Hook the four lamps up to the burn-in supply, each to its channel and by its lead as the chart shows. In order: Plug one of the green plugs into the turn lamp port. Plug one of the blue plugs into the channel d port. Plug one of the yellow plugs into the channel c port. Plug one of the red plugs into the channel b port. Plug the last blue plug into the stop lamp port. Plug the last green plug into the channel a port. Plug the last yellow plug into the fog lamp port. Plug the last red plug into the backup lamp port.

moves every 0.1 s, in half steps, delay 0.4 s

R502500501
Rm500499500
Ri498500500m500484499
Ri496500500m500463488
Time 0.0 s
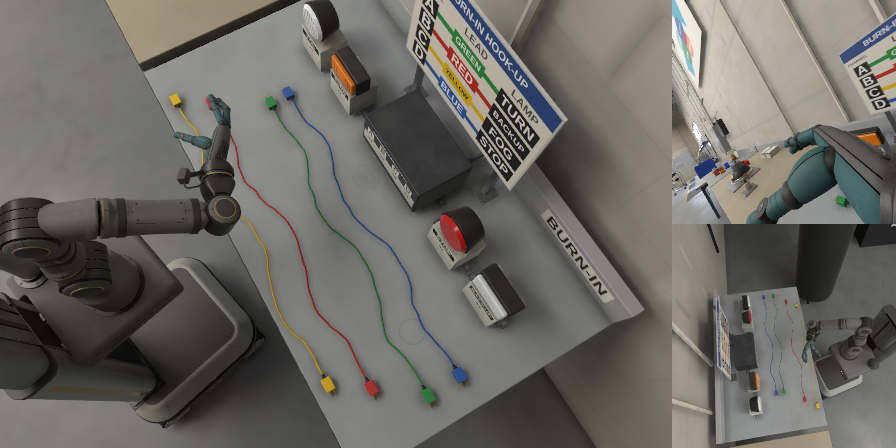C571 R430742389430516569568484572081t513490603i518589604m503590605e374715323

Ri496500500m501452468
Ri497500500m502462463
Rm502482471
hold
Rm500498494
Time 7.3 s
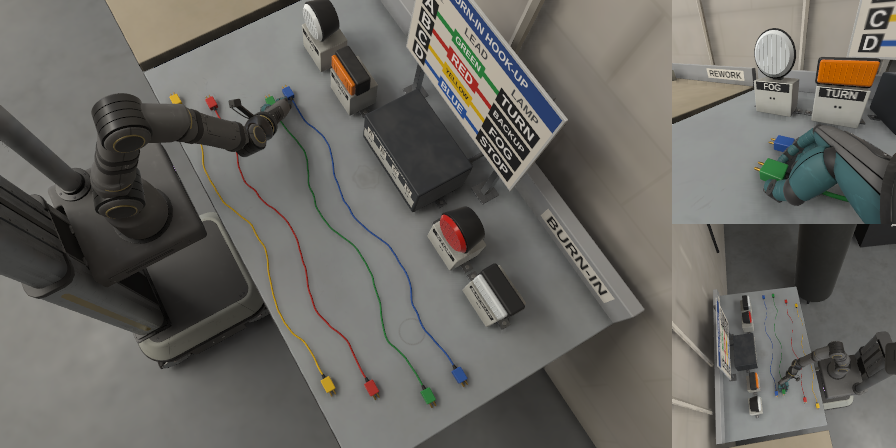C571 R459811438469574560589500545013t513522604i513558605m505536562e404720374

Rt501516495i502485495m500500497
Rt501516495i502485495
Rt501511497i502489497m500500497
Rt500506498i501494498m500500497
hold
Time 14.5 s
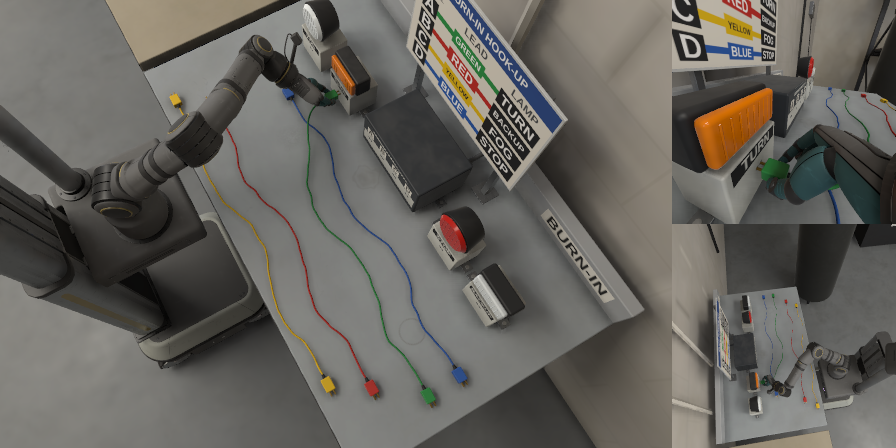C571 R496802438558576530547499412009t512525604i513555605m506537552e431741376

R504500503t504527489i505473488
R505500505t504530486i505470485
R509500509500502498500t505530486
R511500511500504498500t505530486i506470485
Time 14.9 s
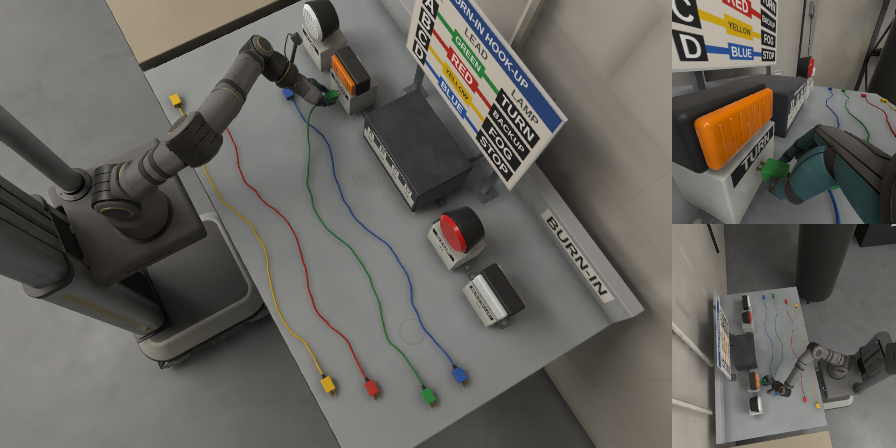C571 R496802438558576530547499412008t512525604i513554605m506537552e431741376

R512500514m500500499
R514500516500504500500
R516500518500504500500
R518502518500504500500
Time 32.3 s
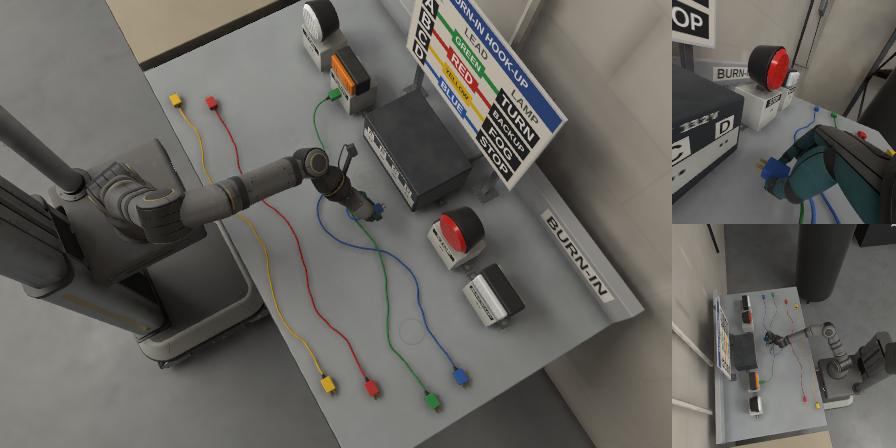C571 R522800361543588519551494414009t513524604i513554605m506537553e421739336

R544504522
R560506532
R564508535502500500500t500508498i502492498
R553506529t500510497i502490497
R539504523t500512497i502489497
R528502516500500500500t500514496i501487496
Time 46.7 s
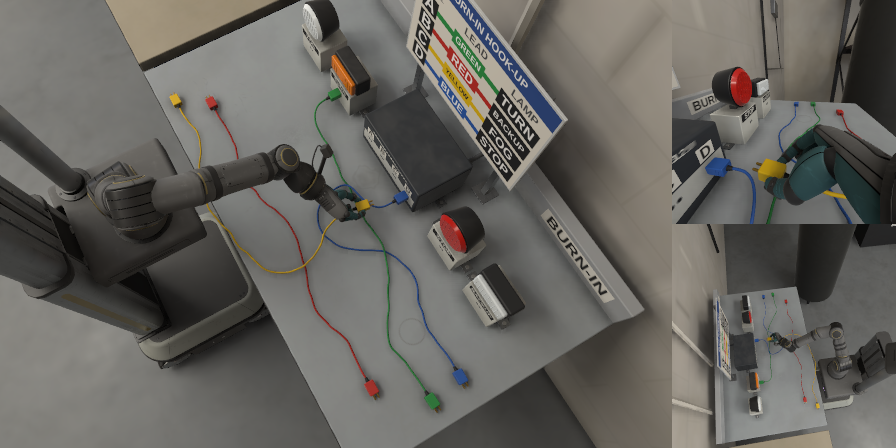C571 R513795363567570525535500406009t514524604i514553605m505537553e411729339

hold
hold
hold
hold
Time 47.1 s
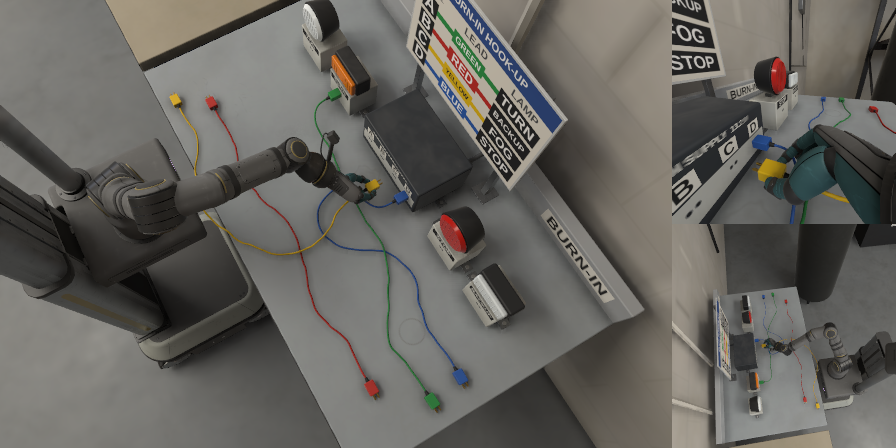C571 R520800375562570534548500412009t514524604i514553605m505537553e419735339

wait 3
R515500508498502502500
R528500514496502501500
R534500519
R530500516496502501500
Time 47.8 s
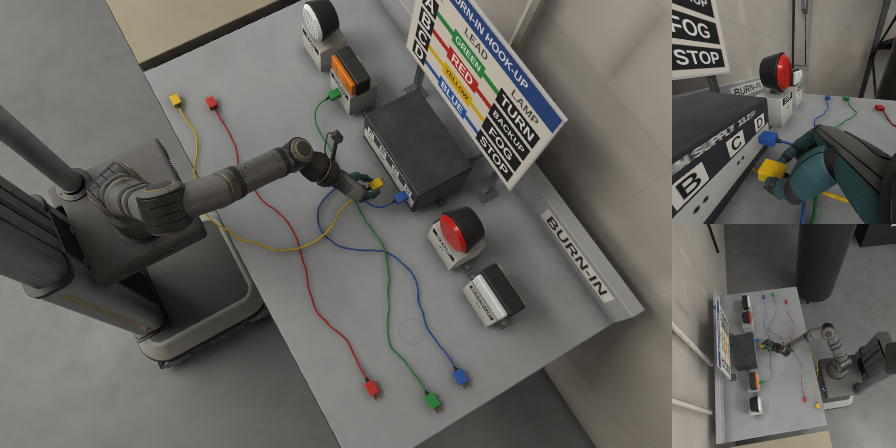C571 R521802377562570535549500413009t514524604i514553605m505537553e422737340

R522498513
R517498510
R511500506500500500500
hold
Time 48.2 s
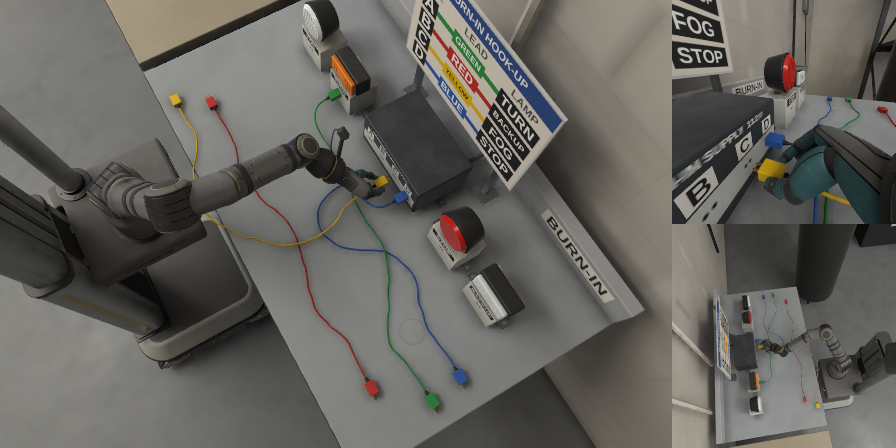C571 R525802378562571533548499412009t514524604i514553605m505537553e424739341

hold
R504500503
hold
hold
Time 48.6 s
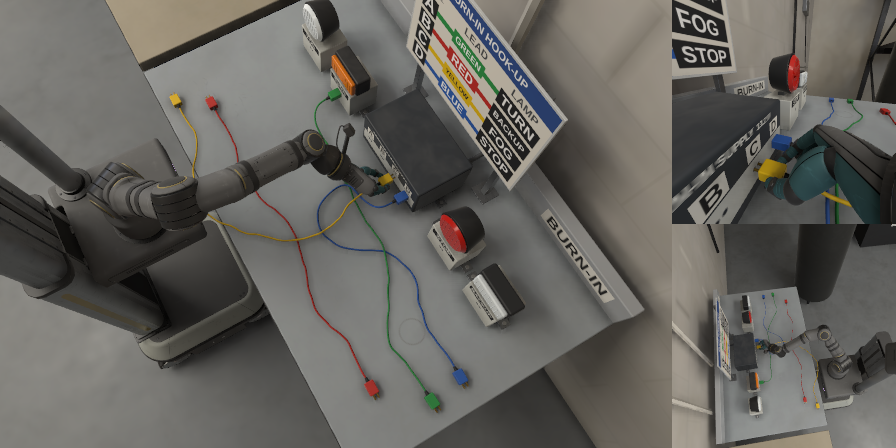C571 R527802380562572532547498412009t514524604i514553605m505537553e427740343

R503500504t502520493i502481493
R505500507t504530487i505472486
R507500509500502500500t504531486i506471485
R511500511500504500500i506470485
R512500514
R514502516500504500500
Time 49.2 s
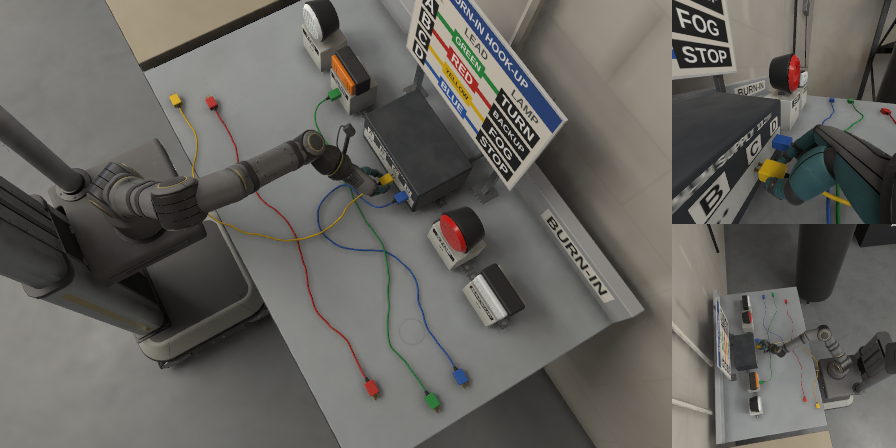C571 R528802380562572532548499412008t513524604i514553605m505537553e427741343

R516502518500504500500
R518502520500504500500
R517502522500504500500
R516502520500504500500
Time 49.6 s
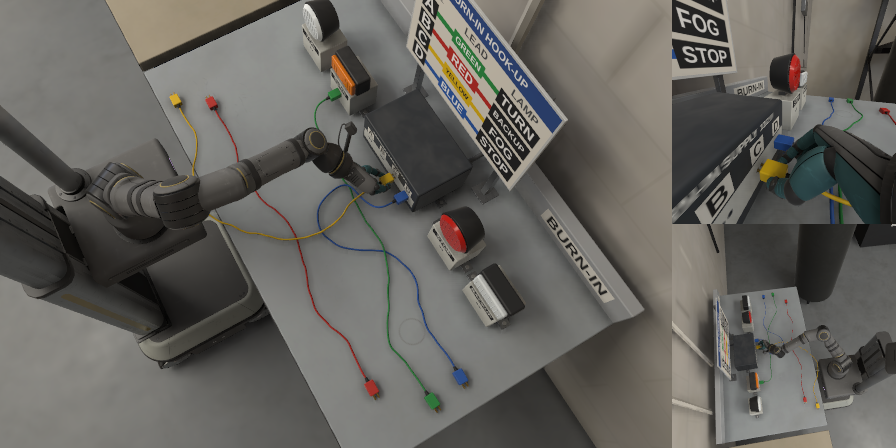C571 R528802380562572531546499411007t512525604i513553605m505537553e428741344

R512504516
R512504514500498498500t506528487i507468483
R511504509500492498500
R507504507502490498500
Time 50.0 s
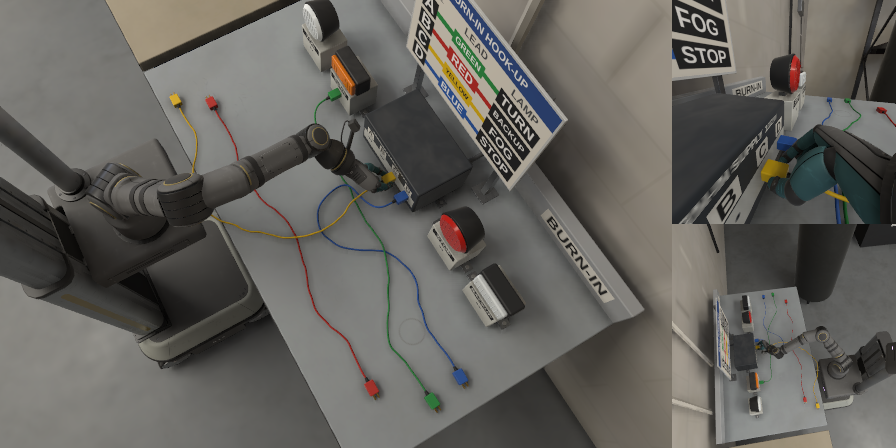C571 R530802382563572529543498410007t511526603i513554605m505537553e430743346

R502504502502488500500
R498502500
R496502497500492500500
R496502497
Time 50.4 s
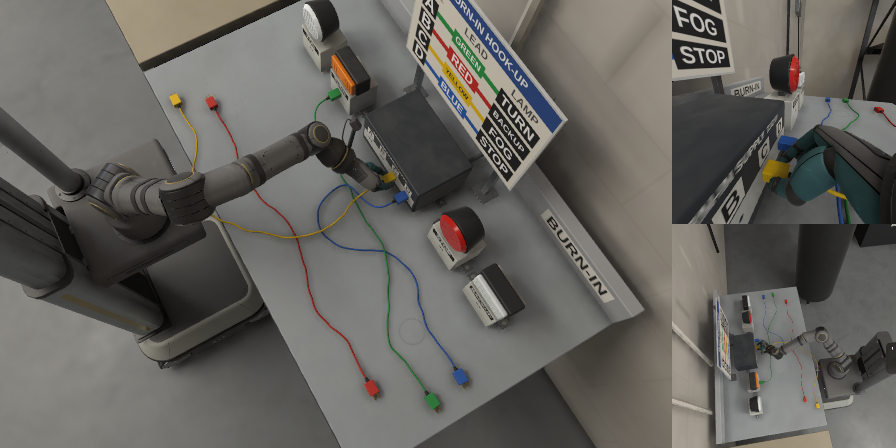C571 R530801382563572528542498409006t510527603i513554605m505537553e430743347

hold
hold
R498500500t502529486i506469484
hold
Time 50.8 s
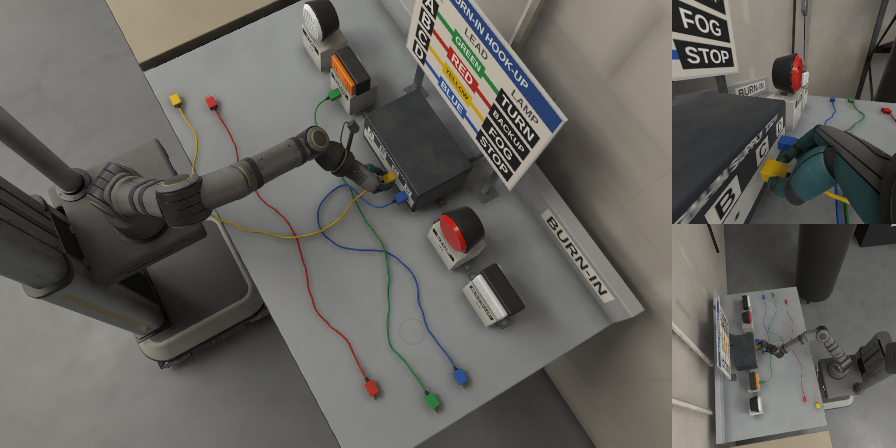C571 R530802381562572532547499412007t512526603i513554605m505537553e428742345

hold
R500500500t501516495i503483494
Rt501500500i499500500
R502500500t500499500i499501500
Rt500499500i499501500
Rt500498500i500501500
R502500500t500498500i500502500
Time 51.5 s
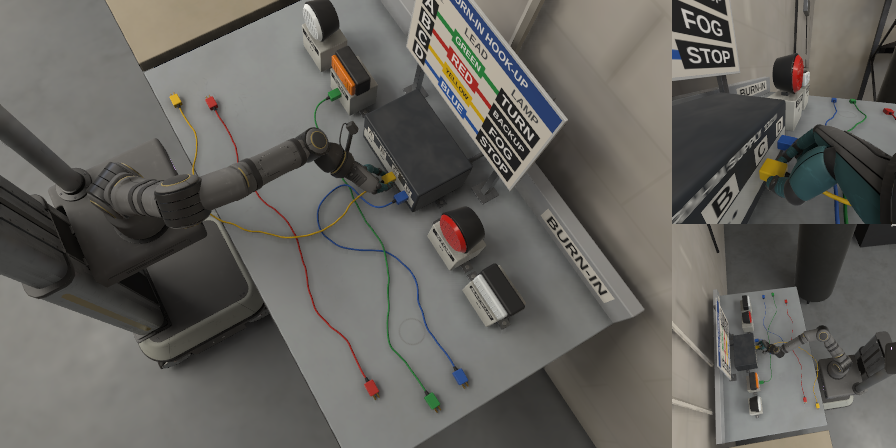C571 R529802381562572532548499412008t513525604i514554605m505537553e428741344

Rt500491500i500509499m500500502
Rt500491500m500500505
Ri500506500m500500506
Rm500500505
Rm500500504
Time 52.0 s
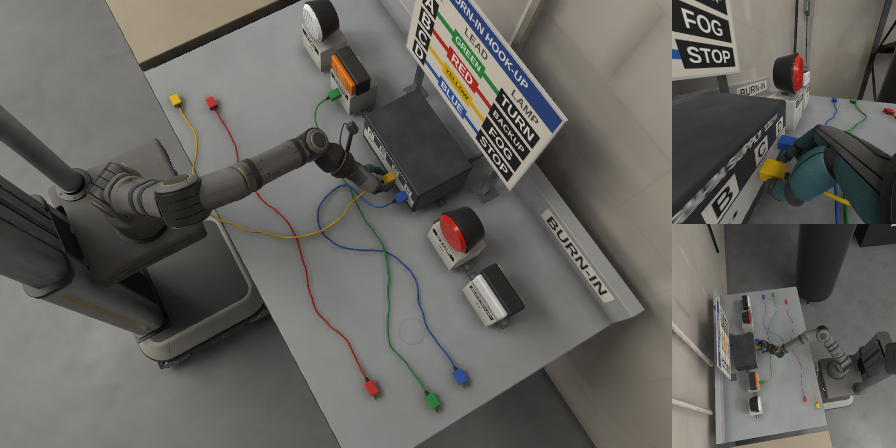C571 R529802381562572532548499412012t513522604i513557606m505537553e428741345

Rt500500501m500499503
hold
R500500498m500500502
Re501504494
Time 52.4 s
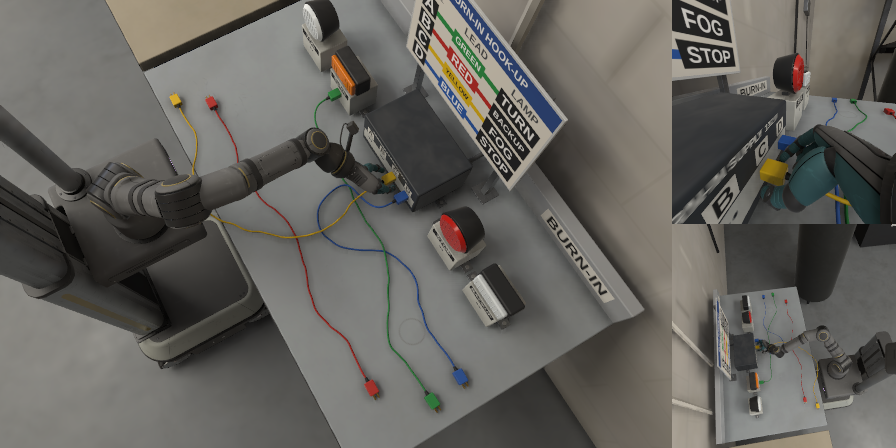C571 R530802381562572532548499412024t513514604i513565605m505537560e428741345

hold
hold
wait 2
R483486492
R466472481
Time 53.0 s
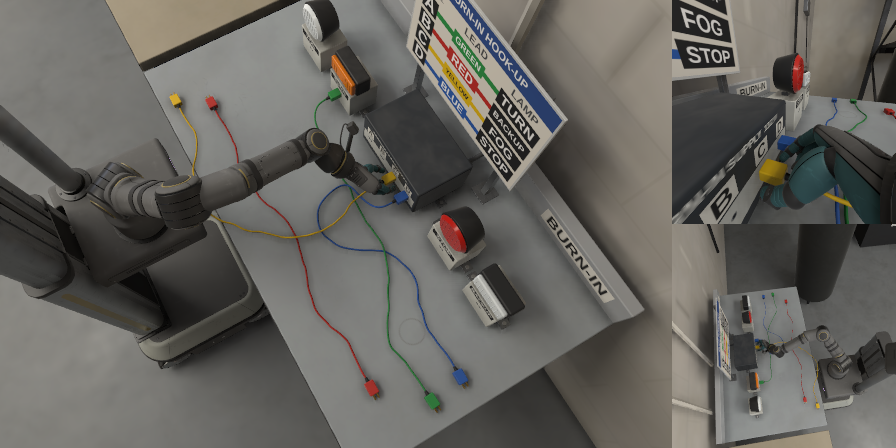C571 R530802381562572532548499412024t513514605i513565606m505537562e428742344

R449458471
R442450466
R438448464e427446484
R438446464e423446488
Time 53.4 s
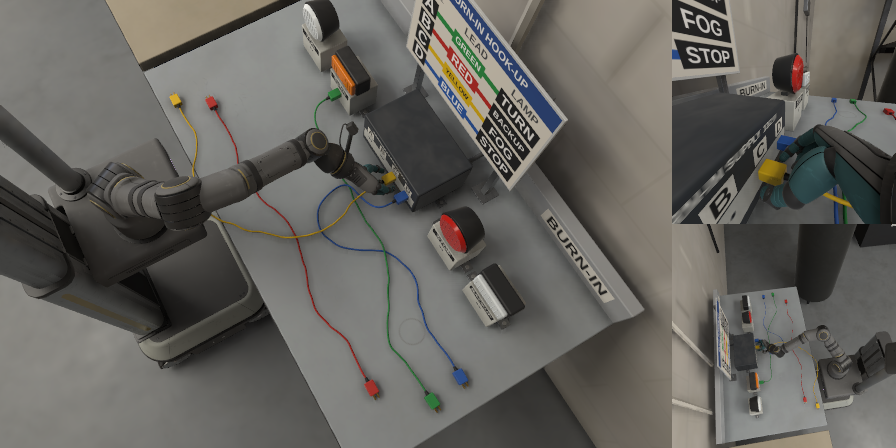C571 R529801380562572532548499412024t513514605i513565606m505537563e428742344

R442450466
R447456471
R464470481
R479484489
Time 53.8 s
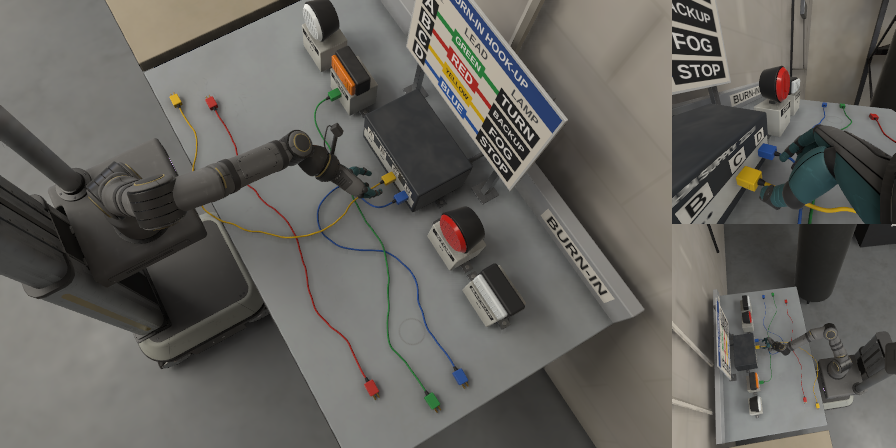C571 R520794375562571533548499412024t513514605i513565606m505537563e419734341

hold
hold
hold
hold
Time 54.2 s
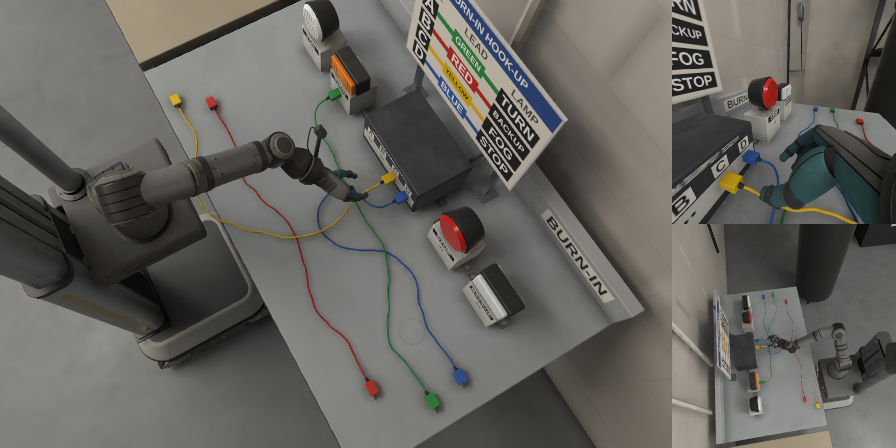C571 R512787371562571532548498412024t513514605i513565606m505537563e407726341

B500497500
B501489500
B502476500
B503463500
B504451500
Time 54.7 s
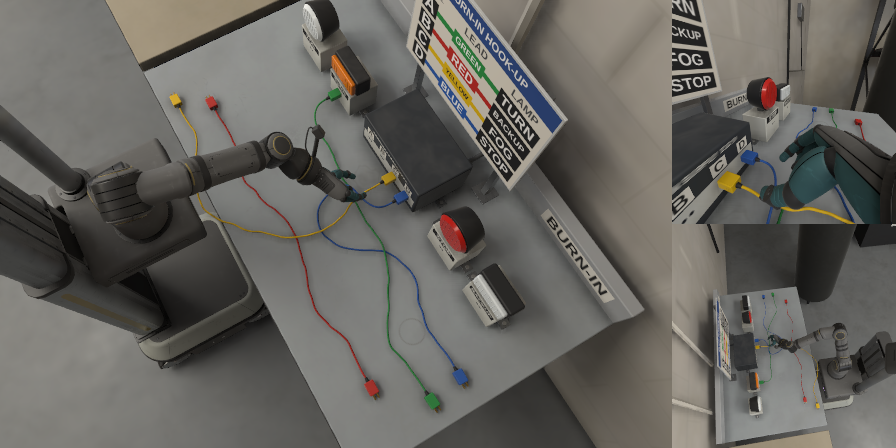C571 R511787371562572532548499412024t513514605i513565606m505537563e406725341

B505442500
B505435500
B505432500
B505431500
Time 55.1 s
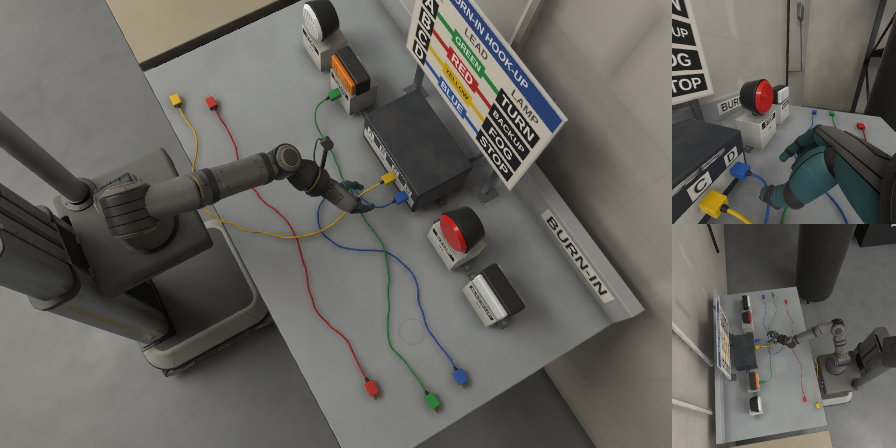C571 R517787362562572532548498412024t513514605i513565606m505537563e411726334

B505433500
B505438500
B504446499
B503455499
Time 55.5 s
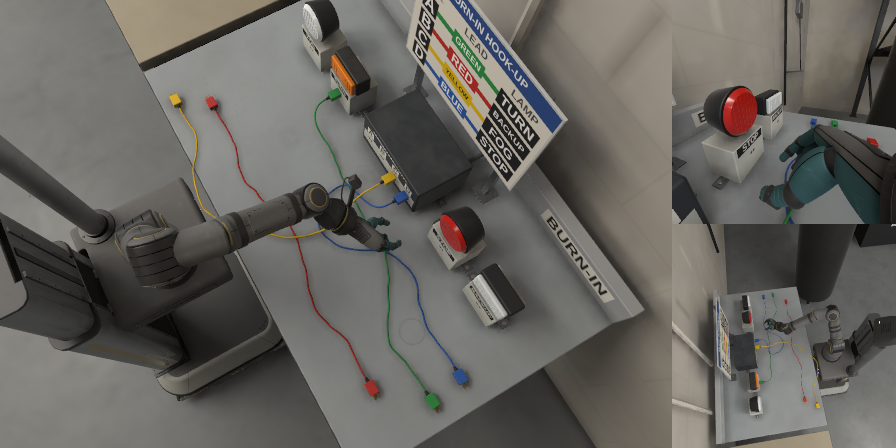C571 R532787340562572532548499412024t513514605i513565606m505537563e424726313

B503467500
B502480501
hold
hold
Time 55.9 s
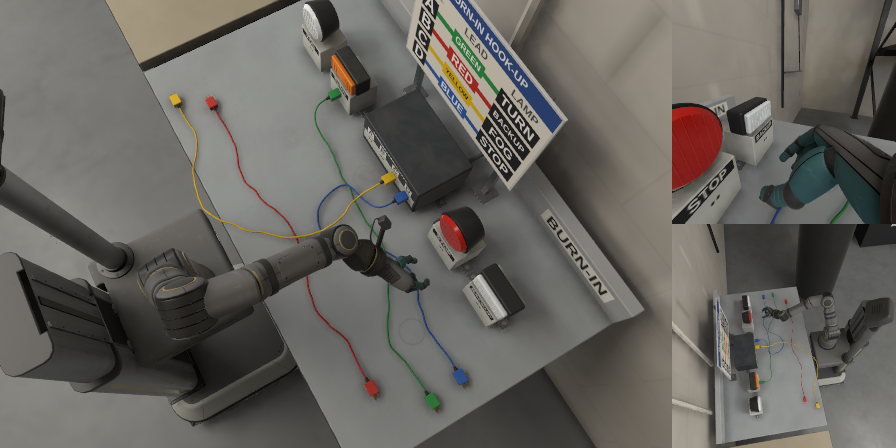C571 R544787321562572532548499412024t513514605i513565606m505537563e438726292

hold
hold
hold
hold
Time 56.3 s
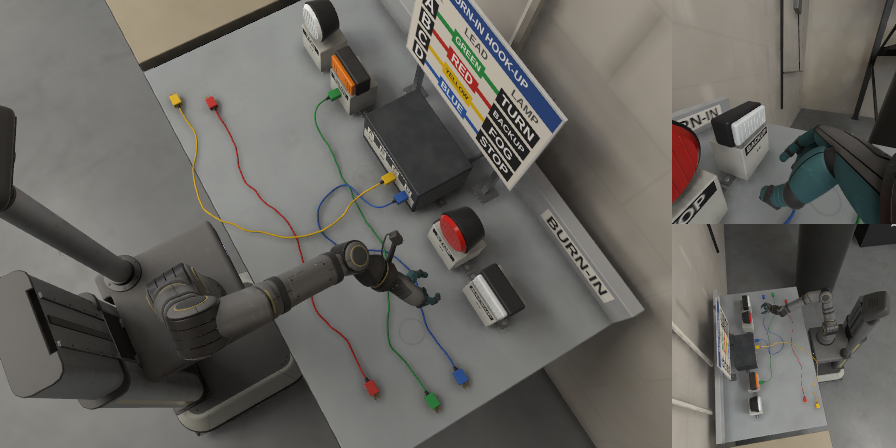C571 R549787314562572533548499412024t513514605i513565606m505537563e443725284

R479500519500492500500
R456500541500482500500
R429498567500472500500e443470521
R410500583500466500500e433470517
R401504596500462502500e437478506
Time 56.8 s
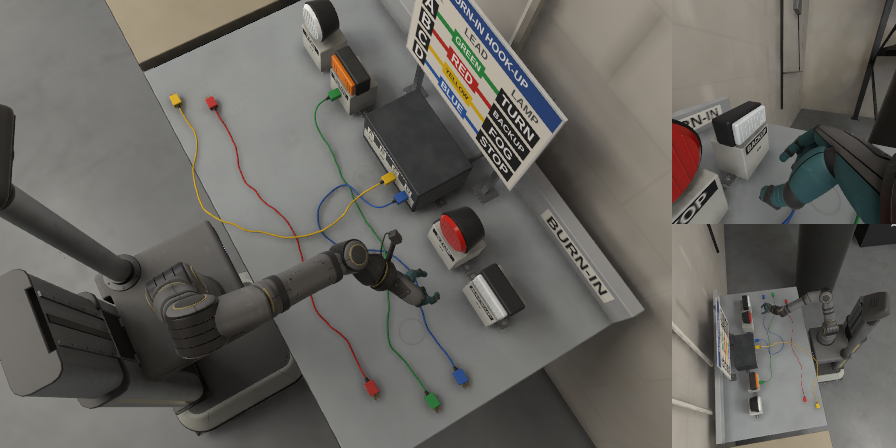C571 R549787314562572532548499412024t513514605i513565606m505537563e443726284

R398504604500460502500
R399504610500458502500
R403502612500458502500
R408502617500456502500
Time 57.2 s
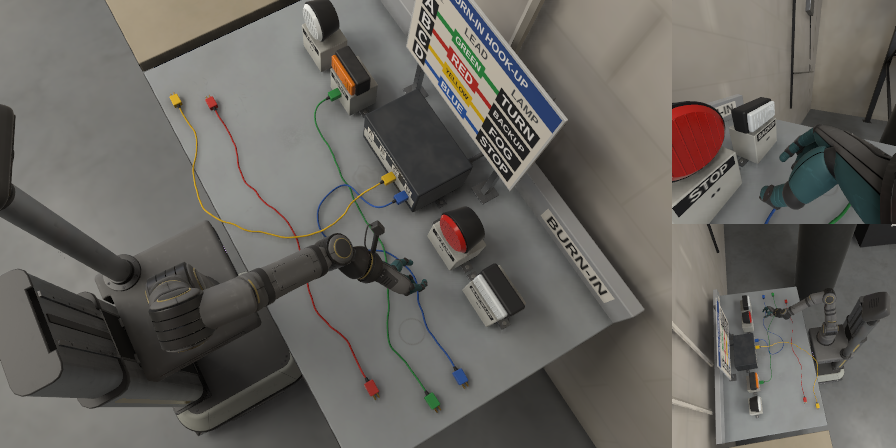C571 R540786322558571539557498418024t513514605i513565606m505537563e436722287

R414502620500456502500
R419502627502458500500e509498507
R425504629502458500500e513492526
R425504629502458500500e513488538
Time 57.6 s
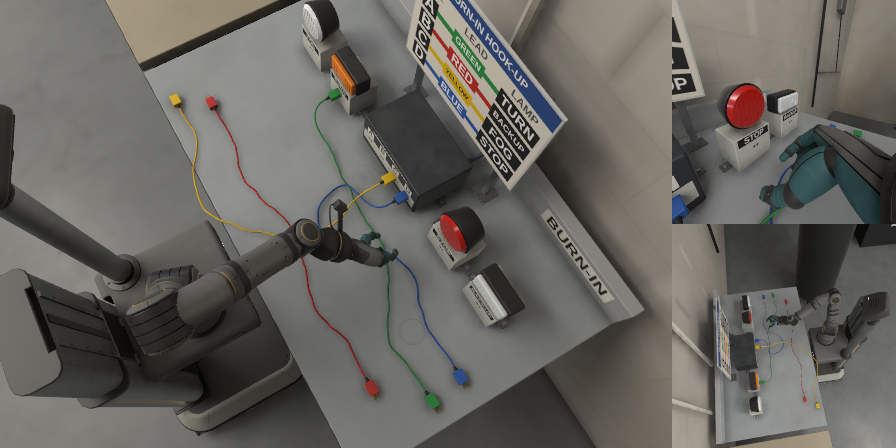C571 R524787339548572550573498432024t513514605i513565606m505537563e429721285

R421504627500458502500e513490540
R412504618500458502500e510492532
R401504608500458502500e509494525
R389506594500458502500e508498513
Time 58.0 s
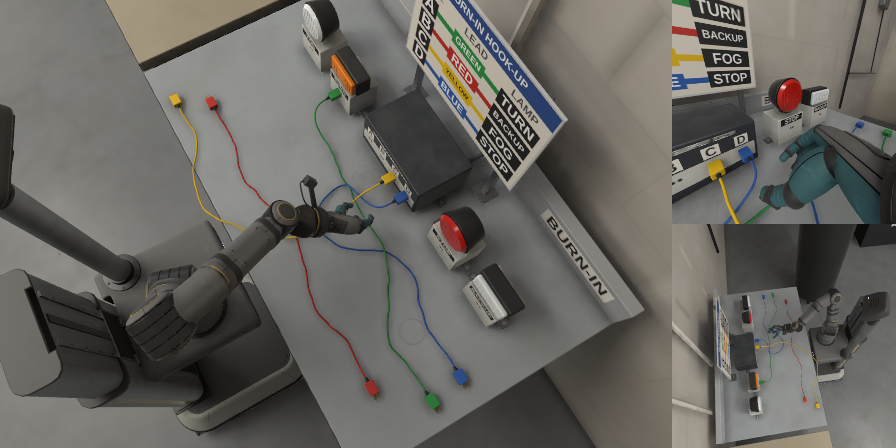C571 R511788358536572560587499450024t513514605i513565606m505537563e430721285

R378506583500458500500e509500505
R372508572502460500500e510504497
R367508563502460500500e521508495
R367508561500460502500e528508502
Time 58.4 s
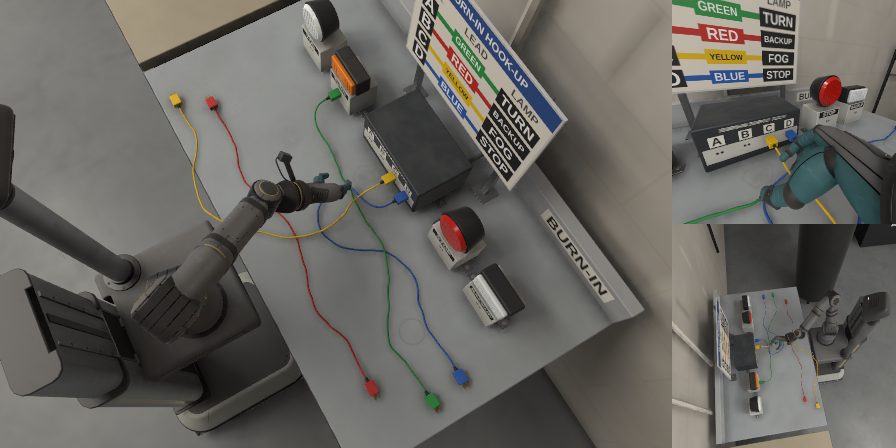C571 R498788377521572566595499470024t513514605i513565606m505537563e432719290

R367508561500460502500e526502516
R370508568500460502500e526498534
R373508574500460502500e511492554
R378510583500458502500e489484571
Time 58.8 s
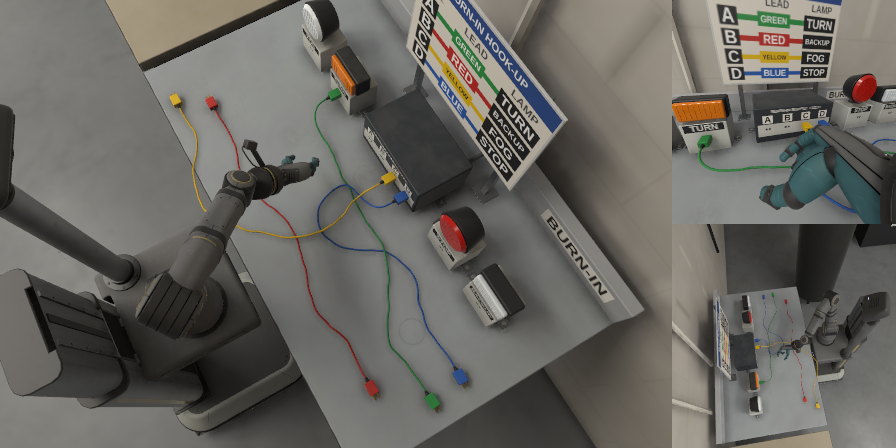C571 R478790390507572569600499491024t513514605i513565606m505537563e434720291

R383510590500458502500e459478583
R387510594500458500500e432476592
R393512595500460500500e405480594
R401516594502464500500
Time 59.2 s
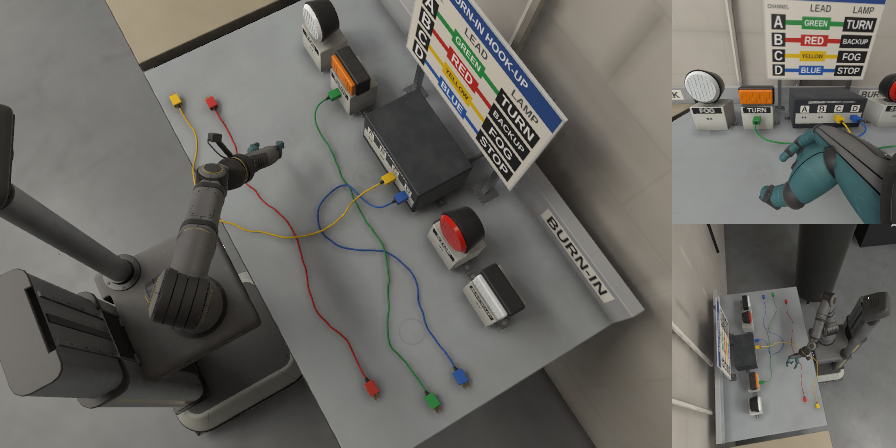C571 R457791400492572568599499512024t513514605i513565606m505537563e437719295

R412524589502468500500
R430534576500476500500
R448542560498484502500
R471536537
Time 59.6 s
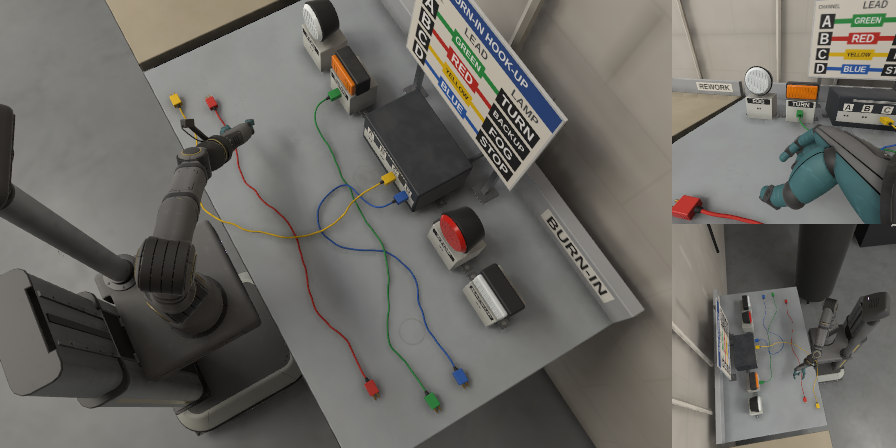C571 R439793414477573565594500533024t513514605i513565606m505537563e429716309

R487524519
hold
hold
hold
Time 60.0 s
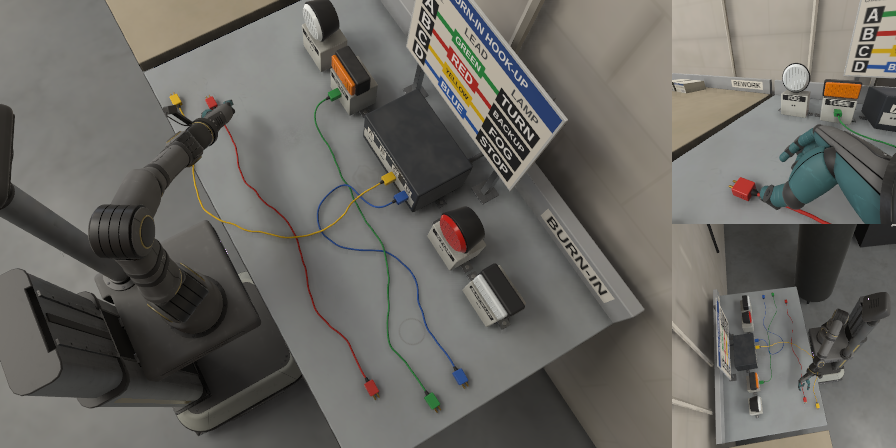C571 R426797427468572561588499547024t513514605i513565606m505537563e410717323

hold
hold
hold
hold
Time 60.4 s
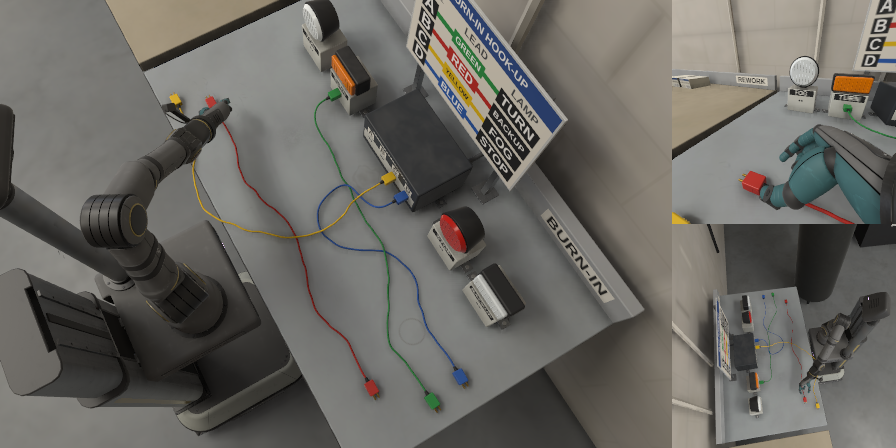C571 R424800430467573560588500548024t513514605i513565606m505537563e407718327

R504498499
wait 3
R498516514502498500500t500503500i500497500
R492532529t500505499i500495499m500500499
R487548539t500502500i500498500m500499500e472526561
R485550538i500499500m500499500e466532560
R486548532m500500501e465532554
R488540527e470528543
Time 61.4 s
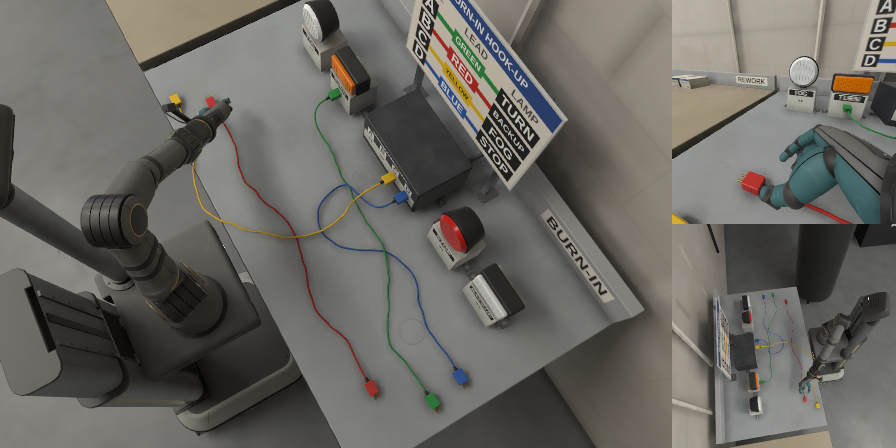C571 R424800430467573560588500548024t513514605i513565606m505537563e407718327

R492526517m500501500e478520529
Re488512515
hold
Rt500504500i500497500
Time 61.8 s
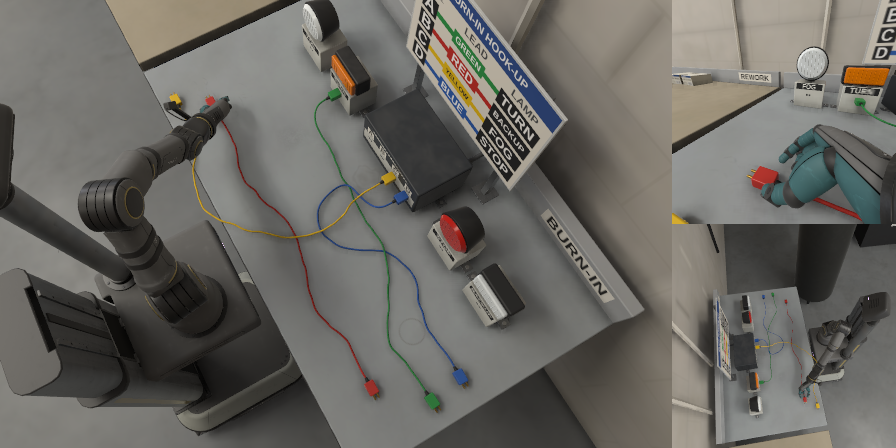C571 R422808436466572560587500549020t513517605i513562605m505536562e403723336

R502500500t500506500i500495500
Ri500495500
Rt500506500i500495500
Rt500505500i500495500
